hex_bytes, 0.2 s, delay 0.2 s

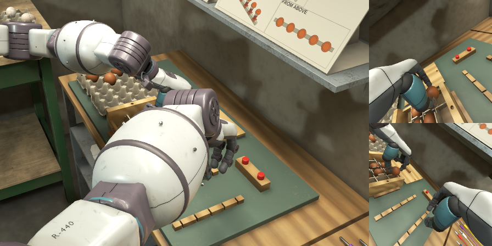R 78 626 702, 0 100 0, 62 0 78, 19, tips 21 38 153, 30 78 155, 6 77 155. L -12 673 955, 0 100 0, -88 0 -48, 20, tips 22 -30 153, 23 -85 154, 9 -55 79. Base. Camera 801, 1 58 81, 100 -2 0

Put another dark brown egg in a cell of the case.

800800800800800800D618008008008008008008008008007FF7FD804800800800F5D800800800800800800800800800800800800
